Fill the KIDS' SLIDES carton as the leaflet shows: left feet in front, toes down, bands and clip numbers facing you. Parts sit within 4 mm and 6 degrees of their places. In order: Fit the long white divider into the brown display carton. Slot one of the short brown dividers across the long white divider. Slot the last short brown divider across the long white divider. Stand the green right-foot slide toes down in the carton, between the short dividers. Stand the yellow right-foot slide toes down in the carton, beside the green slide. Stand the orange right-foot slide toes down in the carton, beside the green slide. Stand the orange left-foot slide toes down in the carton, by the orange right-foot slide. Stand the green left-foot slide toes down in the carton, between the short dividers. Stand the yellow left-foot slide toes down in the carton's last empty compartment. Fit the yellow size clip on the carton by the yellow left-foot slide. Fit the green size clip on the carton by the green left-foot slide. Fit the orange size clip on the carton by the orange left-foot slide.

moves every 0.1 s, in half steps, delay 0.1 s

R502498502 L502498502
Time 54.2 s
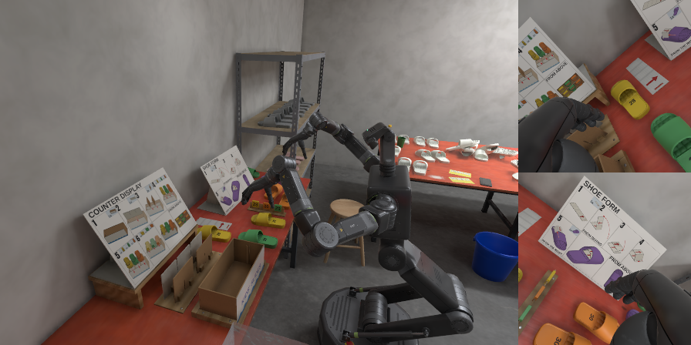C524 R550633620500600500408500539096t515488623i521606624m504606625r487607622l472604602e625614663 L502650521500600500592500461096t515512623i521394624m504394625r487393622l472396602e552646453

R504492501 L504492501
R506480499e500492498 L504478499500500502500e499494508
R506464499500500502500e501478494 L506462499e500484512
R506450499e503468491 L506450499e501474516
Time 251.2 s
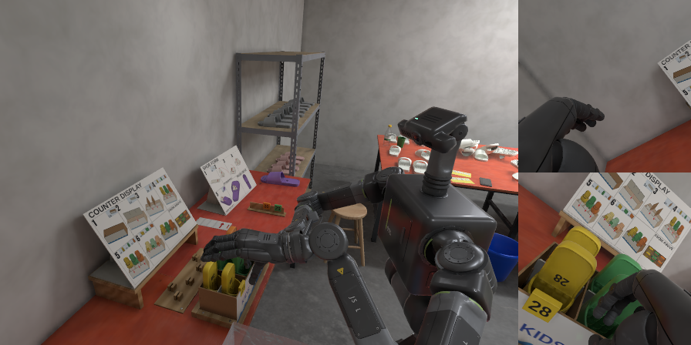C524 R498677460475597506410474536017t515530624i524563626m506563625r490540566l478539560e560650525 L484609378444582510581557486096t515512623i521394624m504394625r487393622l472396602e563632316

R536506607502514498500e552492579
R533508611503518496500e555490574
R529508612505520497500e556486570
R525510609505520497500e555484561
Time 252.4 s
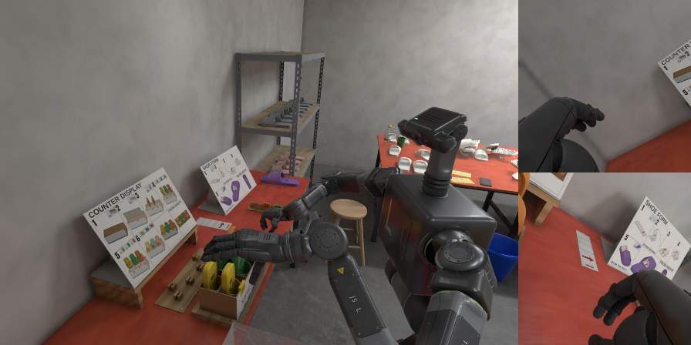C524 R513686529489596524437475573017t515530624i524563626m506563625r490540566l478539560e589641557 L484609378444582510581557486096t515512623i521394624m504394625r487393622l472396602e563632316

R513518611509536497500e522490514
R515518610508538499500e519492511
R517516608508538501500e513494508
R519514610508540501500e511496506
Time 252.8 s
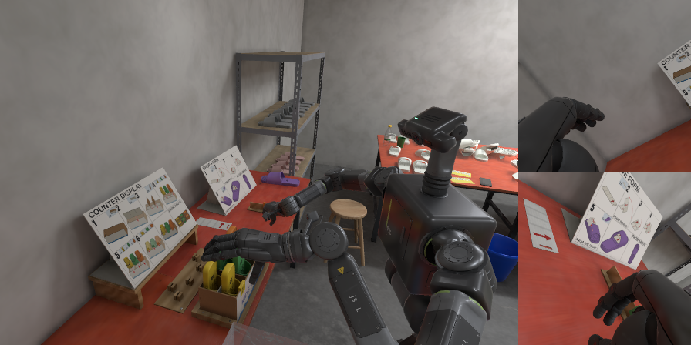C524 R516690552498595531458471586017t515530624i524563626m506563625r490540566l478539560e593639560 L484609378444582510581557486096t515512623i521394624m504394625r487393622l472396602e563632316

R519514608508540501500e506498503
R523512609510542504500
R526510607511544506500
R530508606513544508500
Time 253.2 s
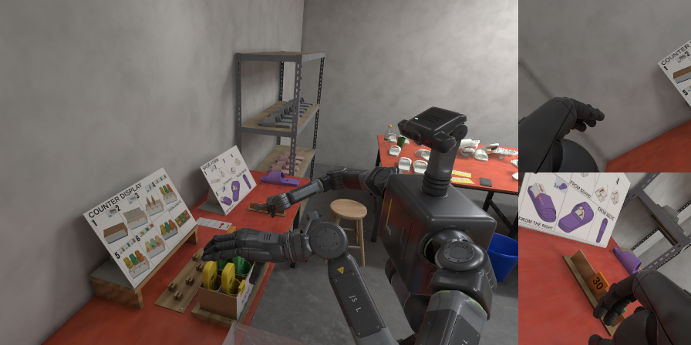C524 R520693575506593535485466593017t515530624i524563626m506563625r490540566l478539560e594639560 L484609378444582510581557486096t515512623i521394624m504394625r487393622l472396602e563632316

R532508606513544508500
R533506598513542508500
R531502584513538508500
R526500567511530508500e487500494
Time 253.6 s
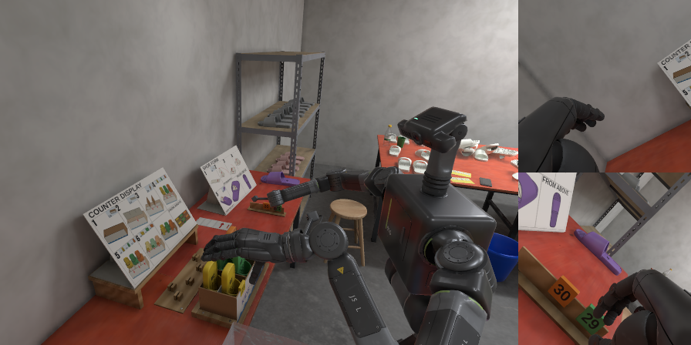C524 R527695597513591540516458589017t515530624i524563626m506563625r490540566l478539560e593641559 L484609378444582510581557486096t515512623i521394624m504394625r487393622l472396602e563632316

R519498548509522506500
R510498524
hold
hold
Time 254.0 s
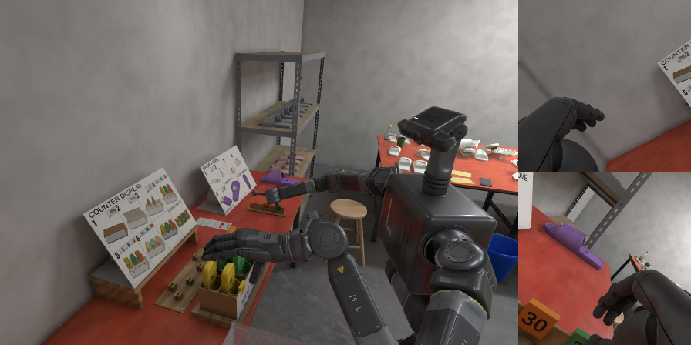C524 R530695606516589543528454584017t515530624i524563626m506563625r490540566l478539560e591640558 L484609378444582510581557486096t515512623i521394624m504394625r487393622l472396602e563632316

hold
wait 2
R500498498500500502500
hold
R500496498
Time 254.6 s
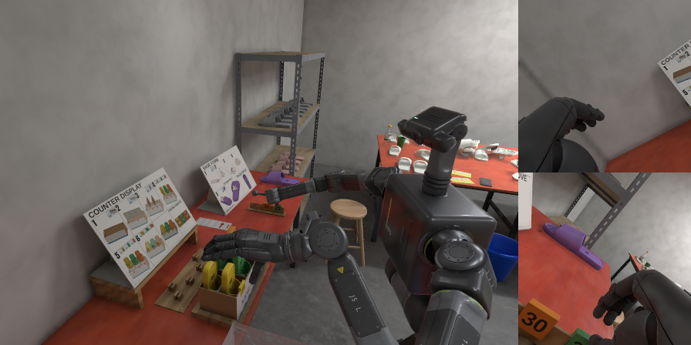C524 R530695605515589543529455584017t515530624i524563626m506563625r490540566l478539560e591641558 L484609378444582510581557486096t515512623i521394624m504394625r487393622l472396602e563632315

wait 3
R501506496
R501514494500502500500
R501520494
R501522496
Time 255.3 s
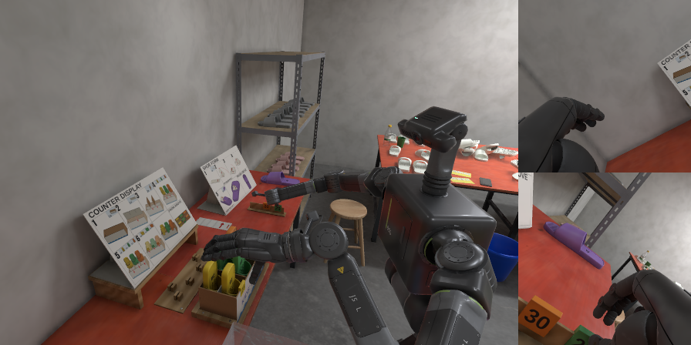C524 R530697605515589543529455584017t515530624i524563626m506563625r490540566l478539560e590642557 L484609378444582510581557486096t515512623i521394624m504394625r487393622l472396602e563632316

R500522498
R500516498
R502508498
hold
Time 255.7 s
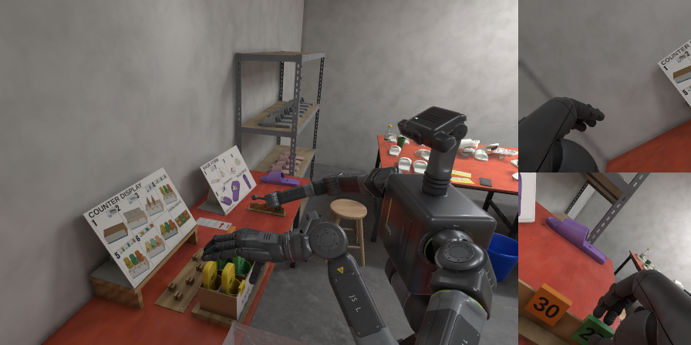C524 R530701605515589543529455584017t515530624i524563626m506563625r490540566l478539560e589644556 L484609378444582510581557486096t515512623i521394624m504394625r487393622l472396602e563632316

R500498498
hold
hold
Rt500505500i500494500m500495500
hold
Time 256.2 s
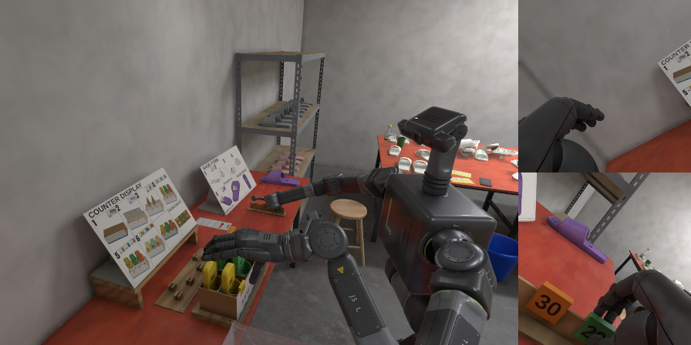C524 R530702605515589543529455584016t515531624i524562626m506562625r490540566l478539560e589644555 L484609378444582510581557486096t515512623i521394624m504394625r487393622l472396602e563632316

Rt500505500i500494500m500495500
Rt500505500i500499500m500499500
Rt500501499i500497499m500499499
Rt500505498i499495498m500497498r500500499l501500499
Rt501508497i499493498m500494498r500500497l501500497
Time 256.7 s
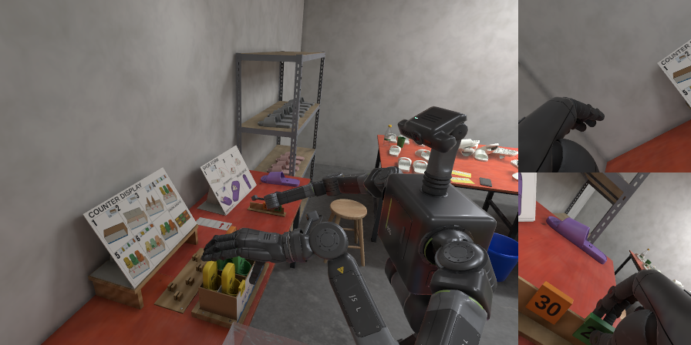C524 R530702605515589543529455584008t515535624i524558626m506559625r490540566l479539560e589644555 L484609378444582510581557486096t515512623i521394624m504394625r487393622l472396602e563632316

Rt501510497i498493498m500494498
R500490498r500500497
R500480498r500500497l501500497
R500466498
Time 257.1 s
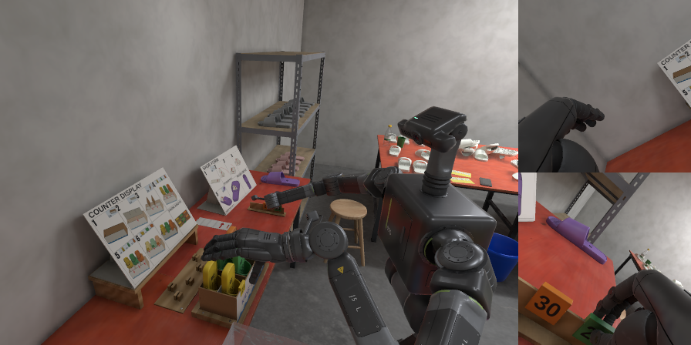C524 R530701605515589543529455584006t515536624i524557626m507558625r490540562l479539557e590643556 L484609378444582510581557485096t515512623i521394624m504394625r487393622l472396602e563632316

R501454496r500500497
R498446488498496500500r500501497l500500498
R492450474496488497500
R483458455492480497500m500497498r500501497l500501498
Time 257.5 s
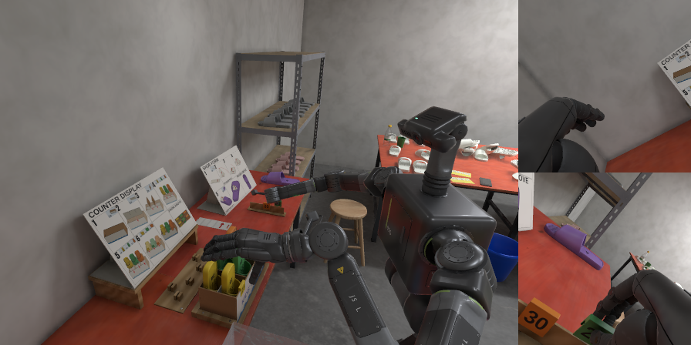C524 R528691602514590542526456586006t515536624i523557626m506557625r490540559l479539554e592639559 L484609378444582510581557486096t515512623i521394624m504394625r487393622l472396602e563632315

R474470433488474496500
R469478416486468498500e507486509
R467484402486462498500i500496498m499497499r499501499l500501499e503488507
R468486396486460498500
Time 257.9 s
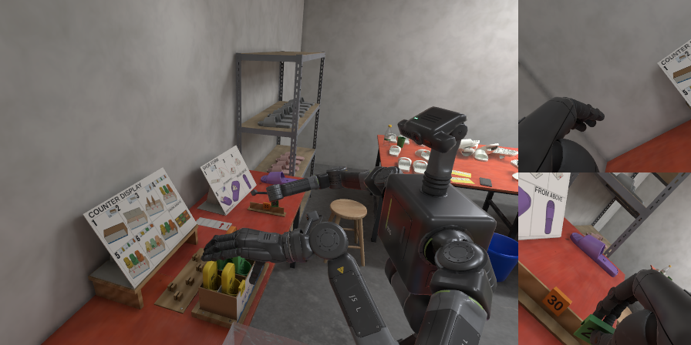C524 R522687586507593537505463593006t515536624i523556625m507557624r490541557l479540552e594637560 L484609378444582510581557486096t515512623i521394624m504394625r487393622l472396602e563632316

R470486394486460498500
R474486395486462498500i499496499r500502499l500501499
R476484393488462498500
R478482393490464500500
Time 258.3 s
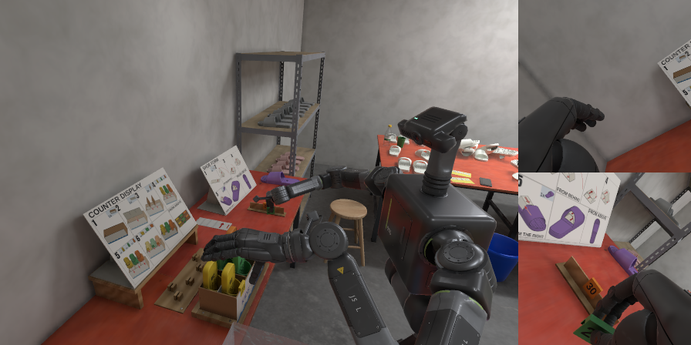C524 R516684564500596529478472593006t515536624i524557625m506557625r490543556l478541551e593637560 L484609378444582510581557486096t515512623i521394624m504394625r487393622l472396602e563632316

R480480394492464501500e485500494
R485478392492464501500
R487478393491464503500
R489480393491464503500
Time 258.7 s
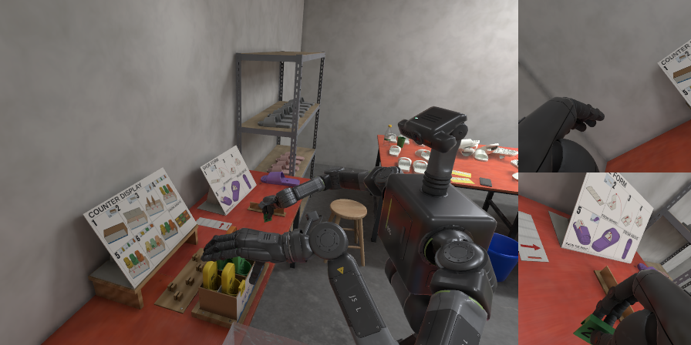C524 R512680542492597523455476586006t515536624i524557625m506557625r490543556l478542551e589638558 L484609378444582510581557486096t515512623i521394624m504394625r487393622l472396602e563632316

R489480393491464503500
R491478391493466503500e469508481
R493478392495466503500e465508478
R493480392495466503500e462512474
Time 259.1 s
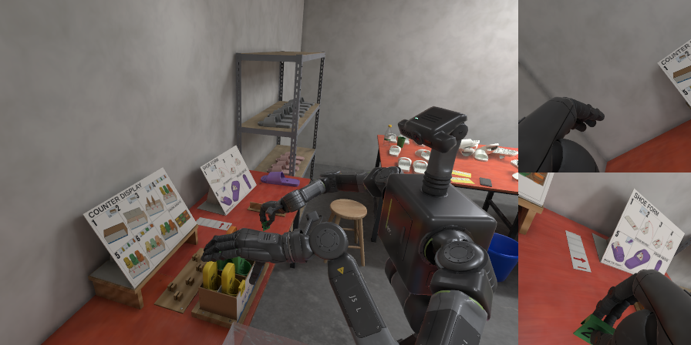C524 R509676519485598515436479573006t515536624i524557625m506557625r490543556l478542551e583640554 L484609378444582510581557486096t515512623i521394624m504394625r487393622l472396602e563632316

R493482392495466503500e462516470
R493484394495468503500e459514463
R493484392497470504500e454514458
R491486391499470504500e451516452
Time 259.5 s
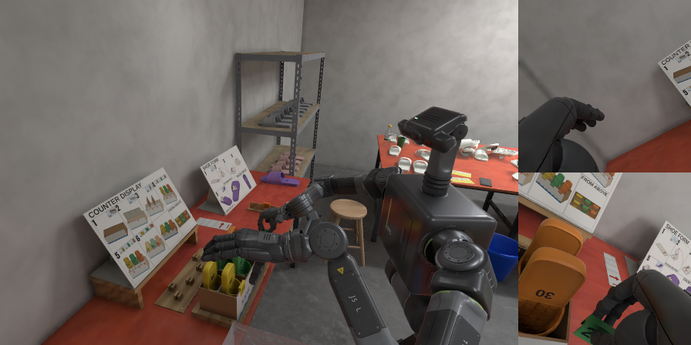C524 R507673496480598509421479557006t515536624i524557625m506557625r490543556l478542551e574643546 L484609378444582510581557486096t515512623i521394624m504394625r487393622l472396602e563632316

R489490389501472504500e448516445
R485492392503474505500e447512439
R484494394504476503500e448508433
R482496406506480503500e452506434
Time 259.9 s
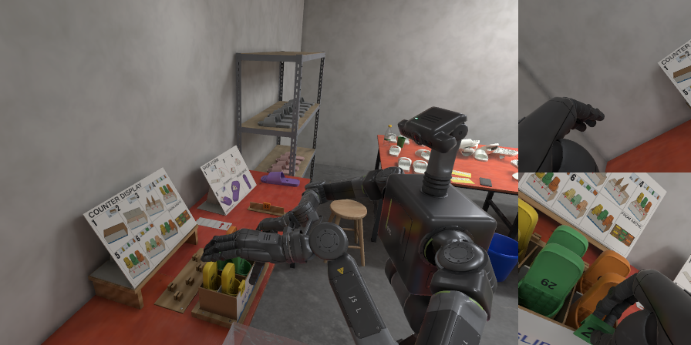C524 R504672474476597507412476541006t515536624i524557625m506557625r490543556l478542551e563646534 L484609377444582510581557486096t515512623i521394624m504394625r487393622l472396602e563632316

R480498422506484503500e460504443
R478504446506488503500e474502457
R478506470e486500473
R481508491
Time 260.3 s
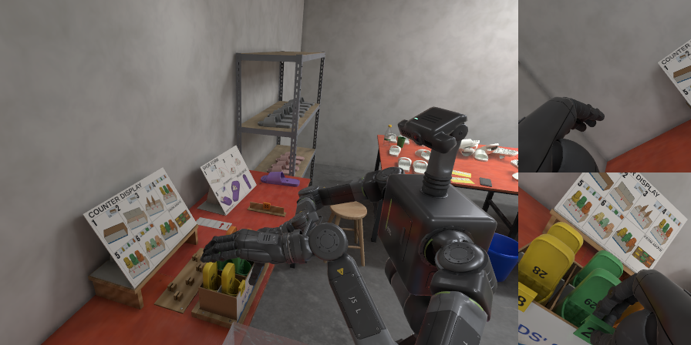C524 R499672461474596509409473532006t515536624i524557625m506557625r490543556l478542551e557646524 L484609377444582510581557486096t515512623i521394624m504394625r487393622l472396602e563632316

R486508502500498500500
R491506505
R495502505
hold
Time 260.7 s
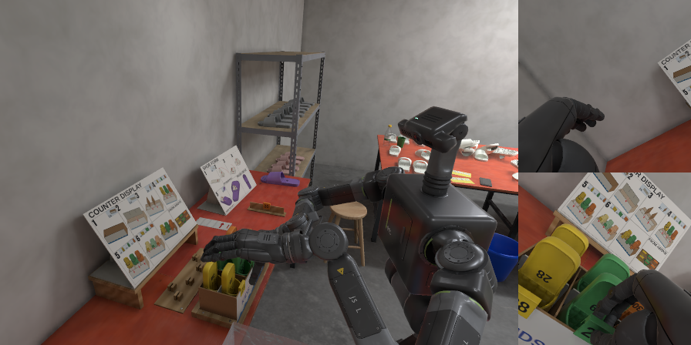C524 R496674461474596509409473531006t515536624i524557625m506557625r490543556l478542551e557647524 L484609377444582510581557486096t515512623i521394624m504394625r487393622l472396602e563632315

hold
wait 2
R504498503t501511497i499495499m500498500
R503498505
hold
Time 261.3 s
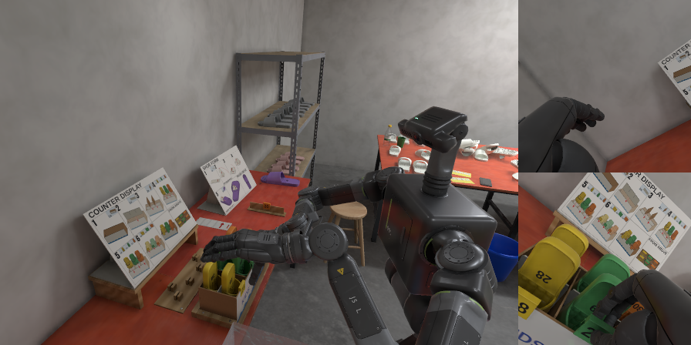C524 R496674461474596509409473531006t515536624i524557626m506558625r490543556l478542551e557647524 L484609377444582510581557486096t515512623i521394624m504394625r487393622l472396602e563632315

R504498503
Rt501510497i499494498m500496499
hold
hold
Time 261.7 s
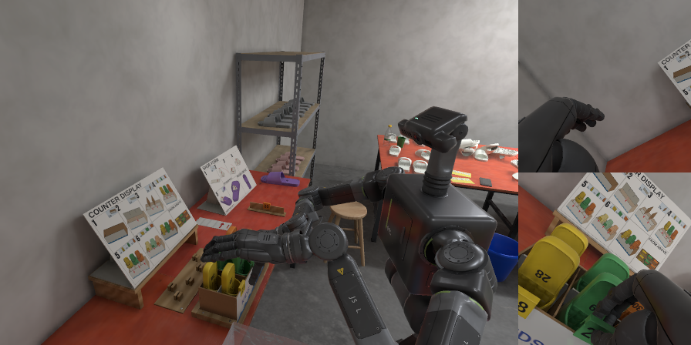C524 R497674462474596509409473531006t515536624i524557626m506558626r490543556l478542551e557647524 L484609377444582510581557486096t515512623i521394624m504394625r487393622l472396602e563632315

R500506502500504502500
R497512504497506504500
R497516504497506504500
R495514503
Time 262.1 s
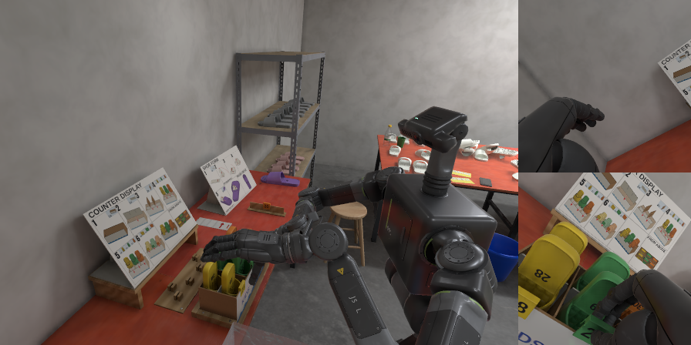C524 R496676462473596509410472534006t515536624i524556626m506558626r490543556l478542551e558648524 L484609377444582510581557486096t515512623i521394624m504394625r487393622l472396602e563632315

R495514503500504502500
R498516502
R502518502
R502518502
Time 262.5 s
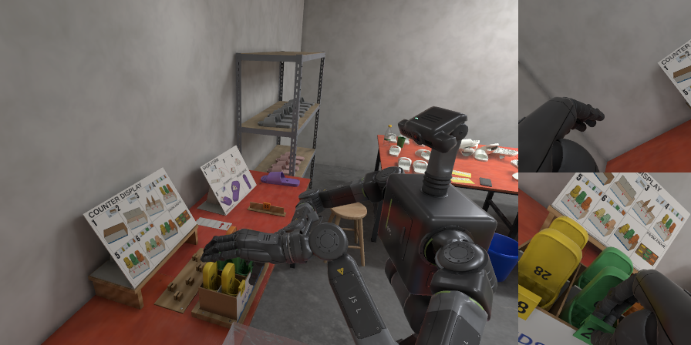C524 R495679462473596509411471536006t515536624i524556626m506558626r490543556l478542551e558650523 L484609377444582510581557486096t515512623i521394624m504394625r487393622l472396602e563632315

R502516502t502510496i499495498m500496498
R502514502
hold
hold
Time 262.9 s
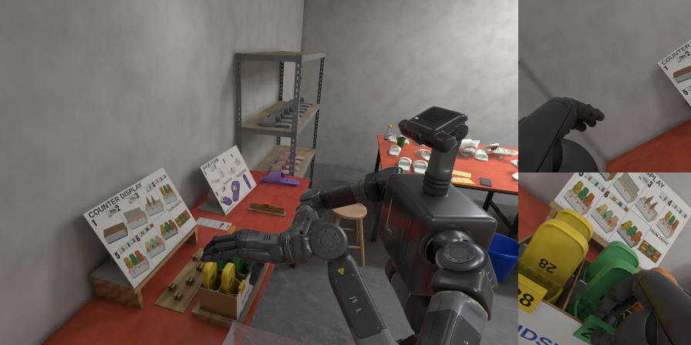C524 R495683462473596509411471536006t515536624i524556626m506557625r490543556l478542551e559651523 L484609377444582510581557486096t515512623i521394624m504394625r487393622l472396602e563632315

hold
Rt501505498i499498499m500499499
Rt500499500i500499500m500499500
Ri500501500m500501500
Rt500499500i500502500m500502500
Rt500498500i500503500m500503500
Rt500497500i500503500m500503500
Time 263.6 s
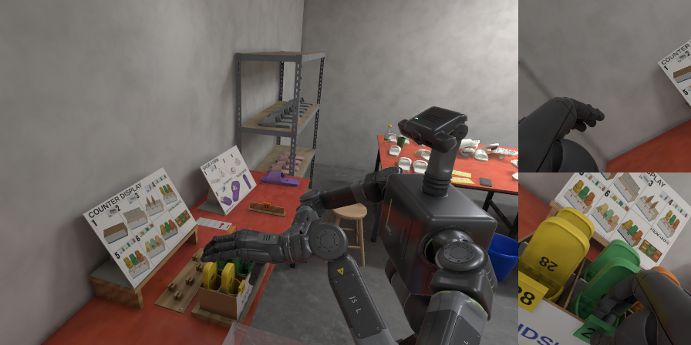C524 R495683462473596509411471536010t515534624i524558626m506559625r490543556l478542551e559651523 L484609377444582510581557486096t515512623i521394624m504394625r487393622l472396602e563632315

Rt500496500i500503500m500503500
R502498500t500498500i500504500m500503500r500499502l500499501
Rr500498506l501498505
Rr500498504l500499504
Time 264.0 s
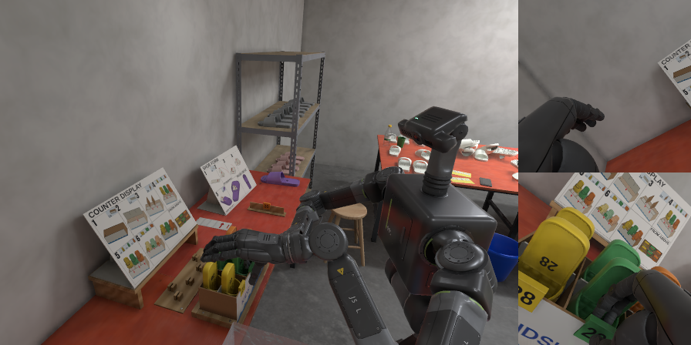C524 R495683462473596509411471536017t515531624i524563626m506563625r490542558l478540552e559651523 L484609377444582510581557486096t515512623i521394624m504394625r487393622l472396602e563632315

R504496503r500499507l500499503
R504492503r500499505l501498503
R506484503r500499505
R507474505r500500502l501499503e493486507
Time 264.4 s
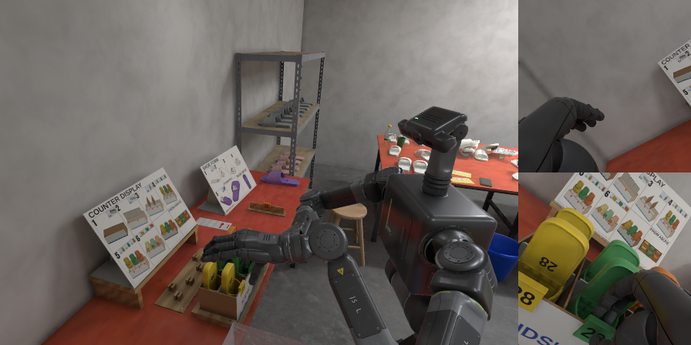C524 R495682462472596509411471536018t515531624i524563626m506563625r490540565l479538557e559651523 L484609377444582510581557486096t515512623i521394624m504394625r487393622l472396602e563632315

R515470519502500498500r500500501
R524472538505500497500
R533480560505500497500l500501501
R540494579507502495500
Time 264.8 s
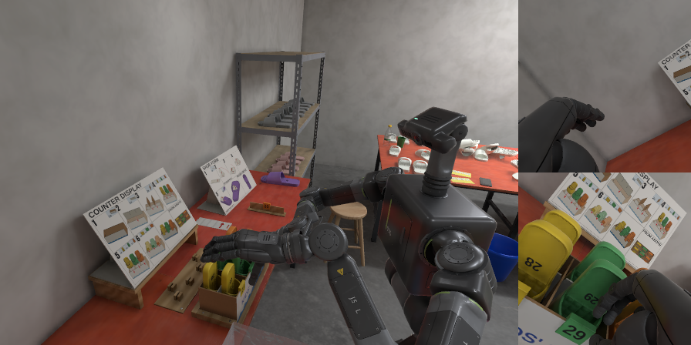C524 R499677469474596511411472535018t515531624i524563626m506563625r490540566l479538559e561648529 L484609377444582510581557486096t515512623i521394624m504394625r487393622l472396602e563632316

R542504596509506491500e546482570
R536510605509510491500e548478568
R525512609509516491500e549478562
R517516612510522489500e546482554
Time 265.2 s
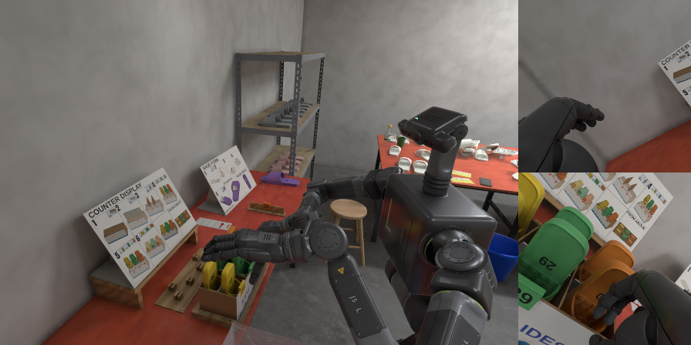C524 R507679490480596519412474540018t515531624i524563626m506563625r490540566l479539559e571644543 L484609377444582510581557486096t515512623i521394624m504394625r487393622l472396602e563632316

R508516613508526489500e540482543
R502520614508528489500e535484536
R499520611507530491500e530486529
R496518613507534491500e525488522
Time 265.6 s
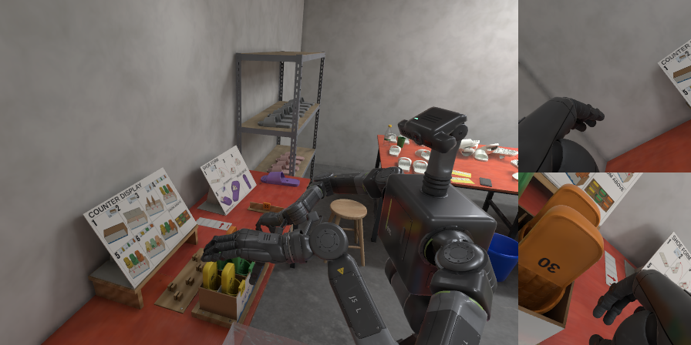C524 R508683513492596527419478555018t515531624i524563626m506563625r490540566l479539559e579641551 L484609378444582510581557486096t515512623i521394624m504394625r487393622l472396602e563632316

R496518615505538493500e520490517
R494518612505540495500e514492512
R496520613507540497500
R496518613507542497500
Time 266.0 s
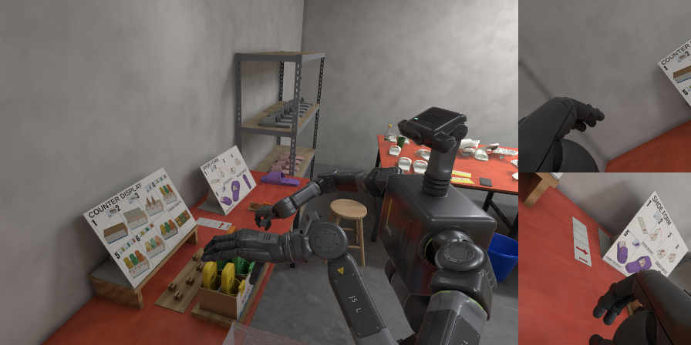C524 R507687537505595531436479574018t515531624i524563626m506563625r490540566l479539559e582639554 L484609378444582510581557486096t515512623i521394624m504394625r487393622l472396602e563632316

R498518613506544499500
R500516613506544503500
R503514612507544505500e494498497
R504512614509546506500e489498494
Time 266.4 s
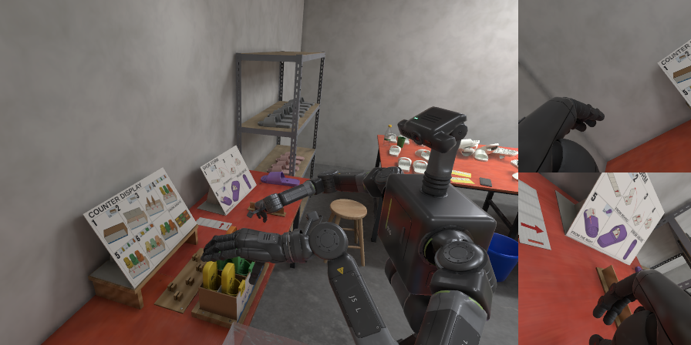C524 R507691561514594531463476590018t515531624i524563626m506563625r490540566l479539559e582640554 L484609378444582510581557486096t515512623i521394624m504394625r487393622l472396602e563632316

R506510614511546510500e485500492
R510510613512546512500
R514508614514544514500
R517506610516542517500
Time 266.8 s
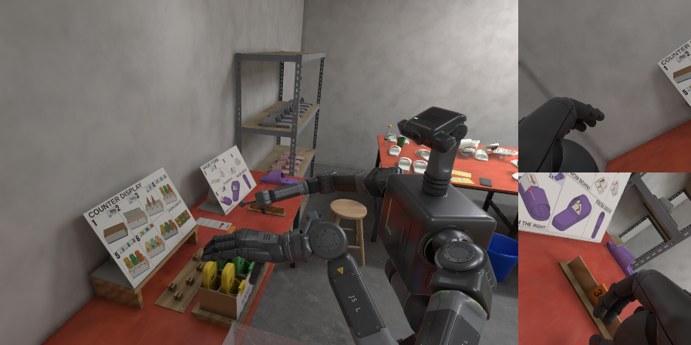C524 R509694585518593533495467594018t515531624i524563626m506563625r490540566l479539559e579640552 L484609378444582510581557486096t515512623i521394624m504394625r487393622l472396602e563632315

R519504608517538519500
R519502598517534519500
R517500584516526517500
R514498563514520512500
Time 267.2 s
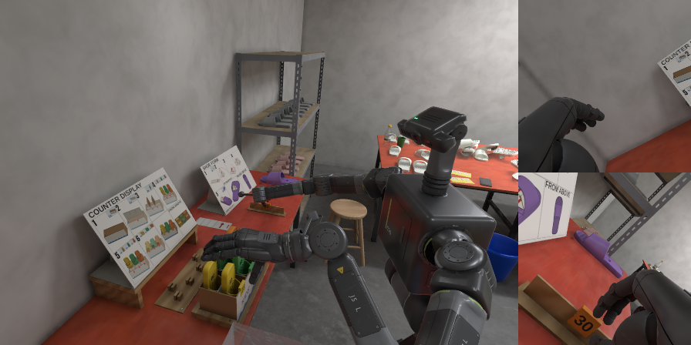C524 R513695606516591539523458588018t515531624i524563626m506563625r490540566l479539559e574641548 L484609378444582510581557486096t515512623i521394624m504394625r487393622l472396602e563632315

R510498538509512507500
R504496515505504505500
hold
hold
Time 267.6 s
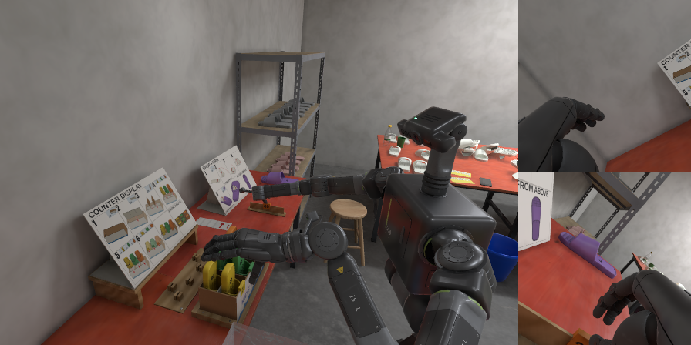C524 R514695611515590542529456585018t515531624i524563626m506563625r490540566l479539559e573641546 L484609378444582510581557486096t515512623i521394624m504394625r487393622l472396602e563632315

R502498498
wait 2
R501496496
hold
R501498496
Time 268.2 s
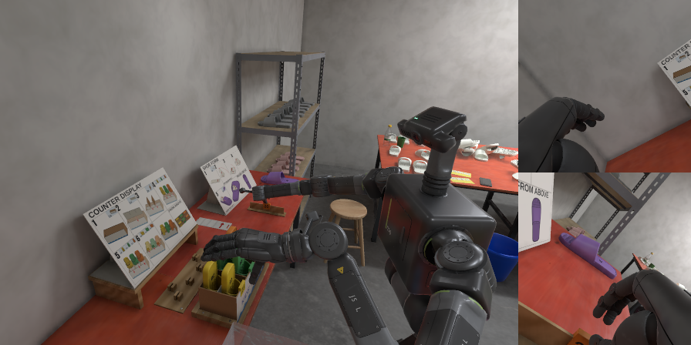C524 R514695611515590542529455585018t515531624i524563626m506563625r490540566l479539559e573641546 L484609378444582510581557486096t515512623i521394624m504394625r487393622l472396602e563632315

R500498498
hold
hold
R502504498
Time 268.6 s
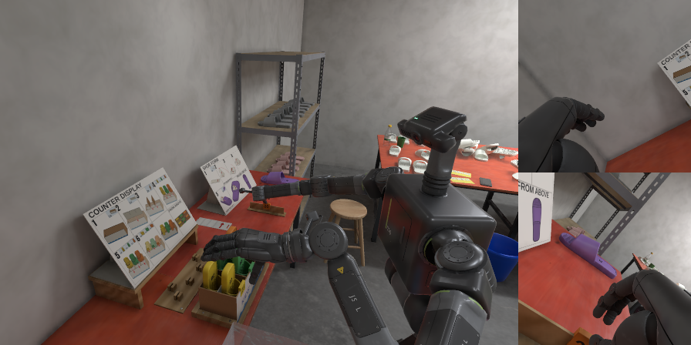C524 R514695611515590542529455585018t515531624i524563626m506563625r490540566l479539559e572641546 L484609378444582510581557486096t515512623i521394624m504394625r487393622l472396602e563632315

R503512496
R505520497500502500500
R505522497
R502520498
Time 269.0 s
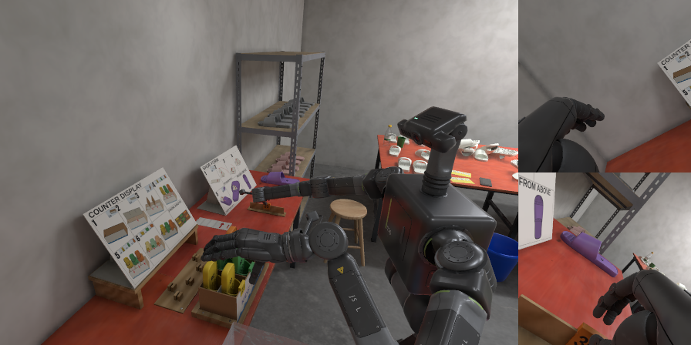C524 R514698610515590542530456585018t515531624i524563626m506563625r490540566l479539559e571643544 L484609378444582510581557486096t515512623i521394624m504394625r487393622l472396602e563632315

R500516498
R502508498
hold
hold
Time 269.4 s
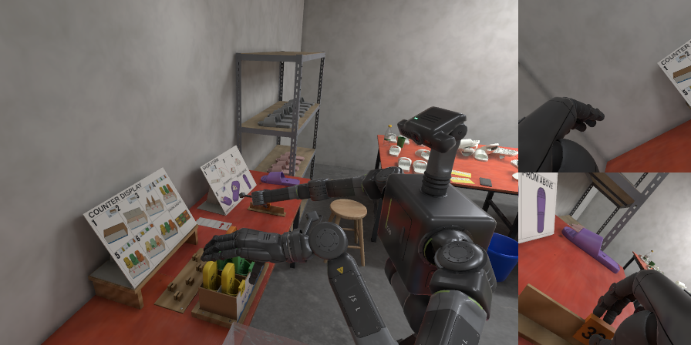C524 R514702610515590542530455584018t515531624i524563626m506563625r490540566l479539559e570644542 L484609378444582510581557486096t515512623i521394624m504394625r487393622l472396602e563632315

R502496500
hold
Rt500504501i500494500m500495500
hold
Rt500504500i499494500m500495500
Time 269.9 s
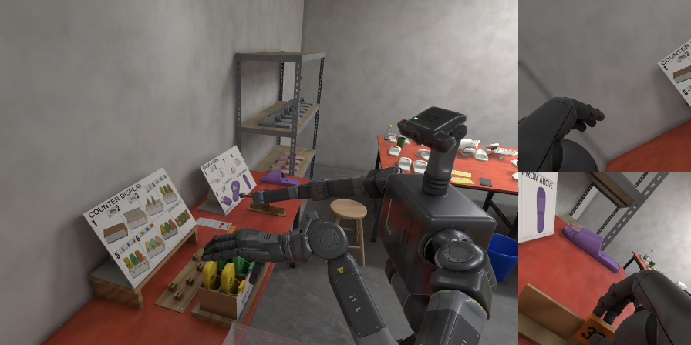C524 R514702610515590542530455584012t515533625i524559626m506560626r490540566l479539559e570644542 L484609378444582510581557486096t515512623i521394624m504394625r487393622l472396602e563632315

Rt500506500i499493500m500494500
Rt500502500i500498500m500494500
Rt501504499i500497499m500498499
Rt501509497i499496498m499498498r500500498l500500499
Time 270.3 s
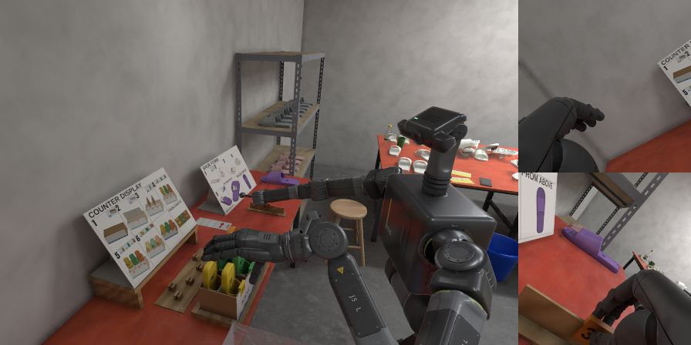C524 R514701610515590542530455584008t515534625i524557626m507557627r490540566l479539559e570644542 L484609378444582510581557486096t515512623i521394624m504394625r487393622l472396602e563632315

Rt501512495i498494497m499496496r500500497l501500497
R502492498t501511496
R502480498t501511497i499492498m500494498r500500497l501501497
R500464498m500494498r500500497l501500498
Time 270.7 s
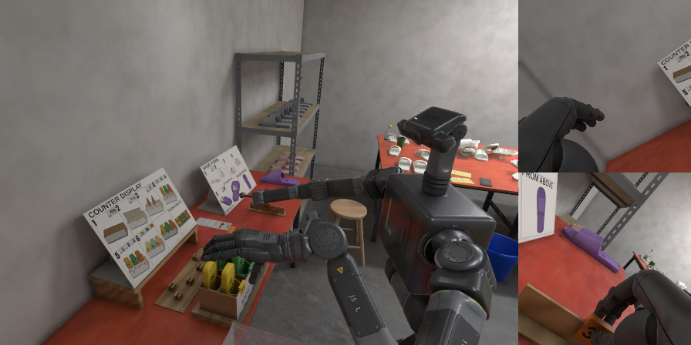C524 R514700610515590542530456585006t515536624i524557626m506558625r490540563l479539556e571644543 L484609378444582510581557485096t515512623i521394624m504394625r487393622l472396602e563632316

R501450496500498500500l500500498e514476528
R498446486498496498500i498494498r500500497l500500498
R493450470497490495500
R484460449493482493500t502513496r500501497l500501498
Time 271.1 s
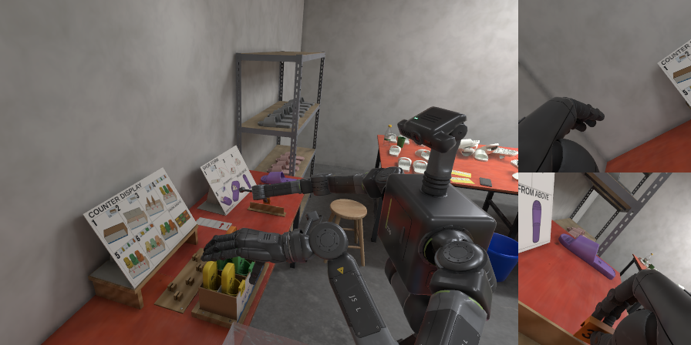C524 R513691607515590541526456586006t514535625i523555626m506556625r490540560l479540554e575639549 L484609378444582510581557486096t515512623i521394624m504394625r487393622l472396602e563632315

R477470426491474493500
R476480409489468490500
R474484397489462490500r500501498l500501499
R477486391489460490500
